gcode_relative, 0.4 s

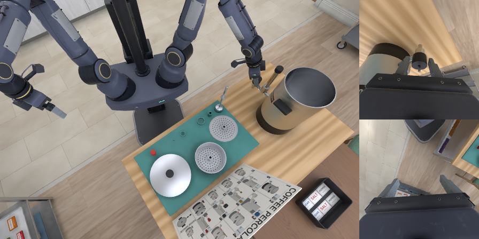R 250 -359 294, 0 0 -100, 64 77 0, 110. L 246 559 120, 18 36 -91, -90 44 0, 50. Base. Camera 680 55 872, -40 8 -91, 27 96 -3

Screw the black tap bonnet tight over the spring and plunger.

T2 G91 G1 X2.1 Y0.1 Z0.5 A-0.1 B0.1 C25.4 S50.1
